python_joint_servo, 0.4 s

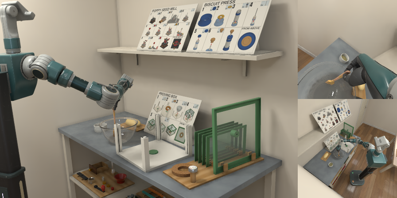R joints 31 55 -27 86 94 -70 -54, 538 -274 219, 2 11 -99, 48 87 11, 0, tips 15 38 124, 16 53 125, 7 45 63, -10 43 56, -22 41 51. Torso joints 907. Base. Camera -1130 -1194 710, 90 37 -23, 36 -93 -5
arm.servo_j([0.534, 0.953, -0.467, 1.500, 1.645, -1.218, -0.937])
arm.gripper.move(0.000)
arm.move_thumb(0.015, 0.038, 0.124)
arm.move_index(0.016, 0.053, 0.125)
arm.move_middle(0.007, 0.045, 0.063)
arm.move_ring(-0.010, 0.043, 0.056)
arm.move_little(-0.022, 0.041, 0.051)
torso.move(0.907)
base.move(0.000, 0.000, 0.000)

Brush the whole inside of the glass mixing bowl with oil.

arm.servo_j([0.663, 0.897, -0.589, 1.459, 1.493, -1.317, -0.847])
arm.move_thumb(0.016, 0.048, 0.121)
arm.move_index(0.019, 0.041, 0.120)
arm.move_middle(0.007, 0.044, 0.063)
arm.move_little(-0.021, 0.041, 0.052)
